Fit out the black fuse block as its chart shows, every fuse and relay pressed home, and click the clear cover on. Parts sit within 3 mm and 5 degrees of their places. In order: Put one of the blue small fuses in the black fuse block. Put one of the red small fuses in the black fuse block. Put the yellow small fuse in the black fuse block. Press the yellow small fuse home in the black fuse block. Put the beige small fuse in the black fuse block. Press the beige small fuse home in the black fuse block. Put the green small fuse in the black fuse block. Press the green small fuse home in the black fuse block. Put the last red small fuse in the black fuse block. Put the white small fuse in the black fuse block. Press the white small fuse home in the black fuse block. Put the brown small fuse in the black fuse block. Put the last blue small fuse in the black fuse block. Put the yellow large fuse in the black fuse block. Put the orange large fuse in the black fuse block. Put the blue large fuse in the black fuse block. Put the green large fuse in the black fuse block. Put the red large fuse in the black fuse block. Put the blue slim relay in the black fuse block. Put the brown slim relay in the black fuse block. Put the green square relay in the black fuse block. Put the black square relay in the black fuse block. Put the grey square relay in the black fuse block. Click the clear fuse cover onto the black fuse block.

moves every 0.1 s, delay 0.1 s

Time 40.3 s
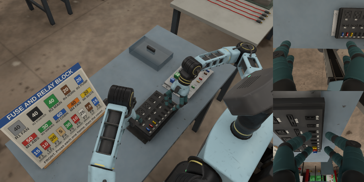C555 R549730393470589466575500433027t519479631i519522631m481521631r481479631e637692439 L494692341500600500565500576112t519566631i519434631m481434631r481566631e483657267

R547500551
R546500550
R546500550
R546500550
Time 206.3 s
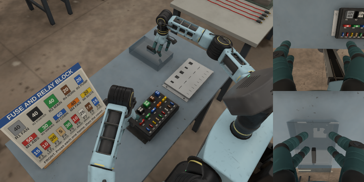C555 R538728482500600500435500424041t519471631i519529631m481529631r481471631e601681438 L494692341500600500565500576112t519566631i519434631m481434631r481566631e483657267

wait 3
R501500498
hold
R501500498
hold
hold
B503499500
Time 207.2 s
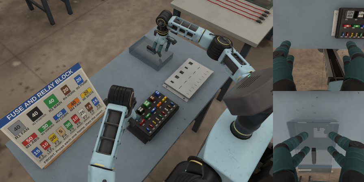C555 R538728482500600500435500424041t519471631i519529631m481529631r481471631e601681438 L494692341500600500565500576112t519566631i519434631m481434631r481566631e483657267

B513497500
B526495500
B535493501
B537493501
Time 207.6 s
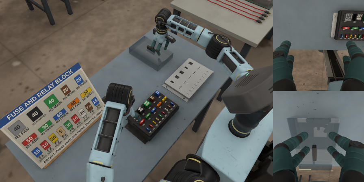C555 R534727487499600501435500424041t519471631i519529631m481529631r481471631e594681445 L490691346500600500565500576112t519566631i519434631m481434631r481566631e477657275

B532494500
R503497496500500500500 B522496500
hold
hold
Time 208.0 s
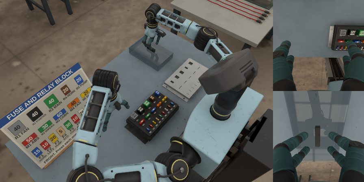C555 R525729499500600500435500424041t519471631i519529631m481529631r481471631e589681454 L480692357500600500565500576112t519566631i519434631m481434631r481566631e471657283

hold
hold
R498502502
hold
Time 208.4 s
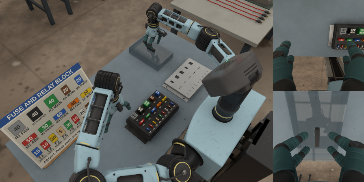C555 R526728496500600500435500424041t519471631i519529631m481529631r481471631e589681453 L482691355500600500565500576112t519566631i519434631m481434631r481566631e471657283

hold
hold
hold
hold
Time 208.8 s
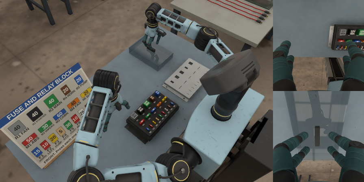C555 R526728497500600500435500424041t519471631i519529631m481529631r481471631e589681453 L482692356500600500565500576112t519566631i519434631m481434631r481566631e471657283

hold
R500505501t500505500i500495500m500495500r500504500
R499510503500501500500
R499515504t500505500m500495500r500504500
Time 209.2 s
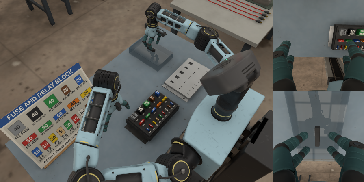C555 R526728497500600500435500424040t519472631i519528631m481528631r481472631e588681453 L481692356500600500565500576112t519566631i519434631m481434631r481566631e471657283

R499519503t500505500i500495500m500495500r500504500
R499520502t500505500i500496500m500495500r500504500
R500519500t500505500i500496500m500495500r500504500
R501514499t500505500i500496500m500495500r500504500
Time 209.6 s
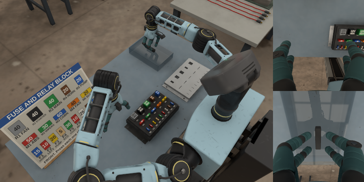C555 R525735499500600500434500425026t519480631i519522631m481521631r481477631e586684452 L481692356500600500565500576112t519566631i519434631m481434631r481566631e471657283

R501510499t500505500i500496500m500495500r500504500
Rt500505500i500496500m500495500r500504500
Rt500505500i500496500m500495500r500504500
Rt500505500i500496500m500495500r500504500
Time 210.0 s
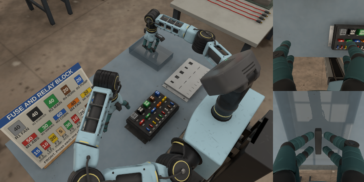C555 R525739499500600500434500425017t519485631i519518631m481516631r481481631e586685452 L481692356500600500565500576112t519566631i519434631m481434631r481566631e471657283

Rt499500500i500496500m500495500r500504500
Rt500499500i500496500m500501500r500499500
Ri500496500
R501500499500501500500t500506498i500494498m500492497r500506498
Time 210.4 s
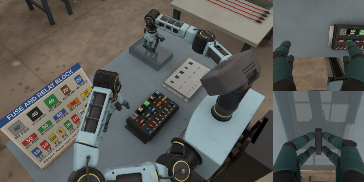C555 R525739499500600500434500425012t519485631i519514631m481514631r481484631e586685452 L481692356500600500565500576112t519566631i519434631m481434631r481566631e471657283

R501499499t500516493i500480490m500477489r500522491
R501495499t500524487i500469480m500466479r500534481
R501490499500499500500t500526486i500465477m500464476r500534479
R501482498500493500500t500524486i500466477
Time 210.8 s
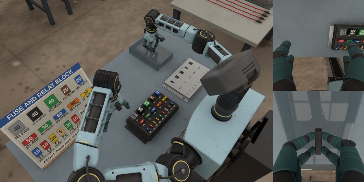C555 R525738499500600500434500425007t519488630i519512630m481511630r481488630e586685452 L481692356500600500565500576112t519566631i519434631m481434631r481566631e471657283

R502475497500487500500
R501465492500482500500
R501457485500480500500
R501456472500479500500
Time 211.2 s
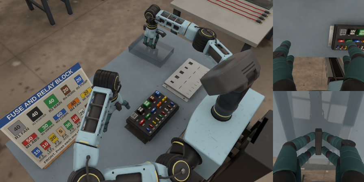C555 R525728497500600500448500415007t519489630i519512630m481511630r481488630e587681453 L481692356500600500565500576112t519566631i519434631m481434631r481566631e471657283

R501459459500479500500
R501469448500479500500
R501478441500479500500
R500488437499479500500
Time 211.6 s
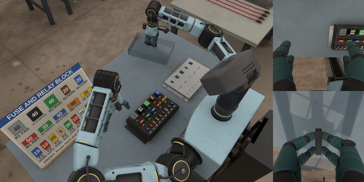C555 R525717485500600501467501406007t519489630i519512630m481511630r481488630e593679455 L481692356500600500565500576112t519566631i519434631m481434631r481566631e471657283

R500494436499479499500
R500497435499479499500e508500502
R500498435499479499500e505497502
R500499434498479500500e501497501
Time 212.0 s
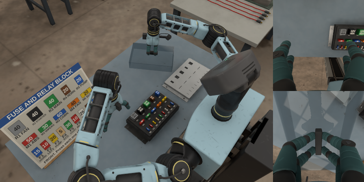C555 R525715464500600501491501400007t519489630i519512630m481511630r481488630e598680456 L481692356500600500565500576112t519566631i519434631m481434631r481566631e471657283

R500499434498479500500e495498498
R500500434498479500500
R500500435499479499500e488495498 Le500500501
R500500435499479499500t500523488e486491497
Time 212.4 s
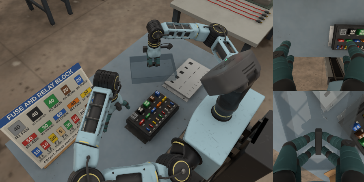C555 R525715443500600501515501401007t519489630i519512630m481511630r481488630e598679456 L481692356500600500565500576112t519566631i519434631m481434631r481566631e471657283

R500499435499479499500e480490495
R500499435499479500500
R500499434499479500500
R500500434499479500500
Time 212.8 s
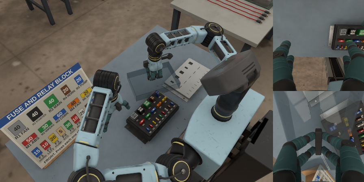C555 R525715422500600501538501407007t519489630i519512630m481511630r481488630e593676454 L481692356500600500565500576112t519566631i519434631m481434631r481566631e471657283

R500500434499479500500
R500500435499479500500
R500501437499479500500
R501507449499479500500
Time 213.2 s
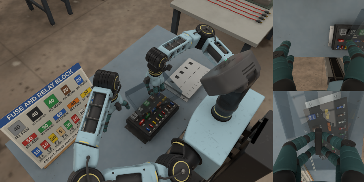C555 R524715401500600501559501419007t519489630i519512630m481511630r481488630e582675450 L481692356500600500565500576112t519566631i519434631m481434631r481566631e471657283

R501514464499480500500
R502517480499486500500
R502517491499492500500
R502514497
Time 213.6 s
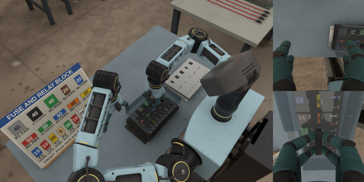C555 R524720389500600500574500433007t519489630i519512630m481511630r481488630e574677446 L481692356500600500565500576112t519566631i519434631m481434631r481566631e471657283

R501510499
R501506500
hold
hold
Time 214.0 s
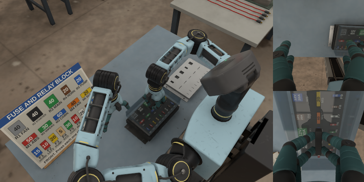C555 R524723389500600500575500434007t519489630i519512630m481511630r481488630e574679446 L481692356500600500565500576112t519566631i519434631m481434631r481566631e471657283

hold
Rt499522488i500466476r500533478
hold
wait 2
R502498501
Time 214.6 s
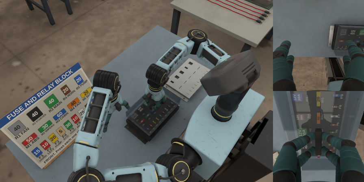C555 R524723389500600500575500434007t518489630i519512630m481511630r481488630e574679446 L481692356500600500565500576112t519566631i519434631m481434631r481566631e471657283

hold
hold
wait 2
R501501500
R501503499498499498500
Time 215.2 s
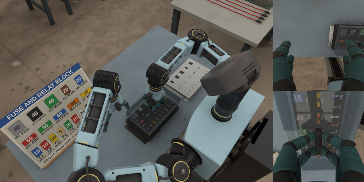C555 R525723389500600500575500434007t518489630i519512630m481511630r481488630e574679446 L481692356500600500565500576112t519566631i519434631m481434631r481566631e471657283

R500505499498498498500
R501506499
R501506500
R502507500
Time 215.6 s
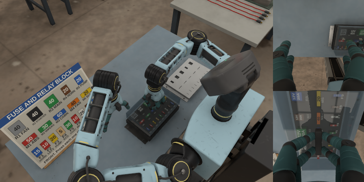C555 R524725389502600498576497435007t518489630i519512630m481511630r481488630e574680446 L481692356500600500565500576112t519566631i519434631m481434631r481566631e471657283

R502507500
R501507500
R501506500
R501506500
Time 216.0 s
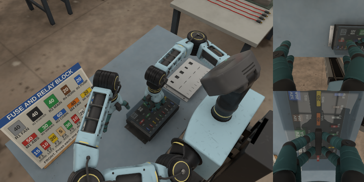C555 R524728389502600498576497435007t518489630i519512630m481511630r481488630e574681446 L481692356500600500565500576112t519566631i519434631m481434631r481566631e471657283

R502506500
R502507500
R502507500
R501507500
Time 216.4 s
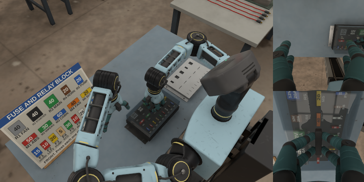C555 R524730389502600498576497435007t518489630i519512630m481511630r481488630e574682446 L481692356500600500565500576112t519566631i519434631m481434631r481566631e471657283

R501509500
R501511500t500522489m500464475
R501513500t500524487i500466478m500465476
R501513500
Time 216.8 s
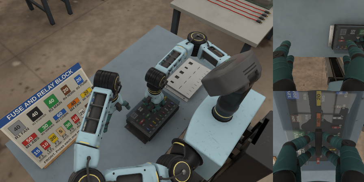C555 R524730389501600498576498435007t518489630i519512630m481511630r481488629e574682446 L482692356500600500565500576112t519566631i519434631m481434631r481566631e471657283

R501513501
R500500501500500500500
hold
hold
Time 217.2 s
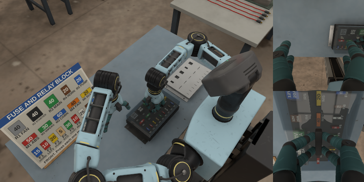C555 R524730389501600498576498435007t518489630i519512630m481512630r481488629e574683446 L481692356500600500565500576112t519566631i519434631m481434631r481566631e471657283

R501500500500500500500
hold
hold
R501500500500500499500t500518491i500473485m500472484r500526486
Rt500506497i500490496m500490496r500509496
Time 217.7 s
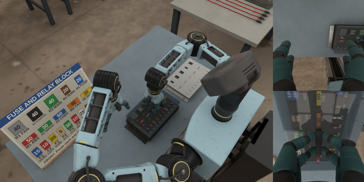C555 R524730389502600498576497435007t518489630i519512630m481511630r481488629e574683446 L481692356500600500565500576112t519566631i519434631m481434631r481566631e471657283

R501499500t500499500i500501500m500501500r500499500
Rt500497500i500503500m500503500r500497500
Rt500495500i500505500m500505500r500495500
R502499500t500482501i500517500m500518500r500481501
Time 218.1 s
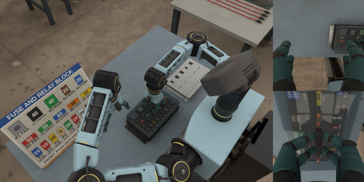C555 R524730389503600498576497435013t519486630i519515631m481514631r481486630e574682446 L481692356500600500565500576112t519566631i519434631m481434631r481566631e471657283

R502495500t500483501i500517500m500519500r500483501
R502491500i500513500m500514500r500487501
R501486500i500505500m500505500
R502481500
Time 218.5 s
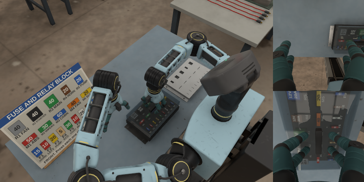C555 R524729389502600498576497435043t519470631i519530631m481531631r481471631e574682446 L481692356500600500565500576112t519566631i519434631m481434631r481566631e471657283

R504472503
R508464507
R516458517e520471510
R526456527e534467515
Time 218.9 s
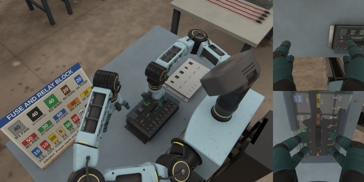C555 R525720390502600498576497435046t519469631i519531631m481531631r481469631e575678446 L481692356500600500565500576112t519566631i519434631m481434631r481566631e471657283

R534458536e548466518
R540463541e555474517
R539470541e554486515
R536476537e549494511
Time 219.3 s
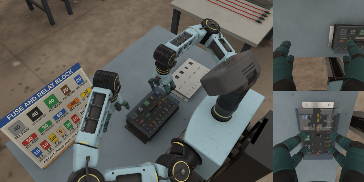C555 R534707400502600498576498435046t519469631i519531631m481531631r481469631e588668452 L481692356500600500565500576112t519566631i519434631m481434631r481566631e471657283

R529482530e542494507
R523486523e534491503
R514491514
hold
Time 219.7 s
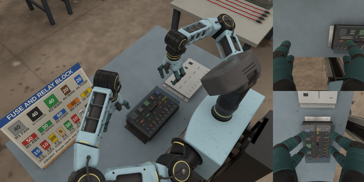C555 R544700411502600498576497435046t519469631i519531631m481531631r481469631e603665455 L481692356500600500565500576112t519566631i519434631m481434631r481566631e471657283

hold
hold
hold
hold
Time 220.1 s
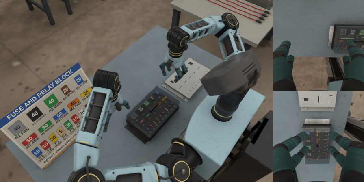C555 R546699413502600498576497435046t519469631i519531631m481531631r481469631e606664455 L481692356500600500565500576112t519566631i519434631m481434631r481566631e471657283

hold
hold
hold
hold
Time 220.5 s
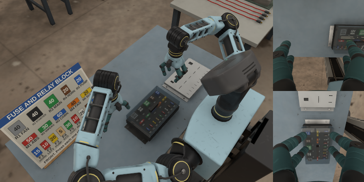C555 R546699413502600498576497435046t519469631i519531631m481531631r481469631e606664455 L481692356500600500565500576112t519566631i519434631m481434631r481566631e471657283

hold
hold
hold
hold
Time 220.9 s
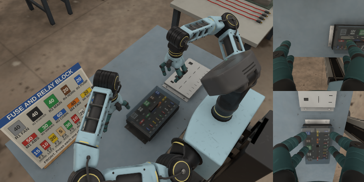C555 R546699413503600498576497435046t519469631i519531631m481531631r481469631e606664455 L481692356500600500565500576112t519566631i519434631m481434631r481566631e471657283

done
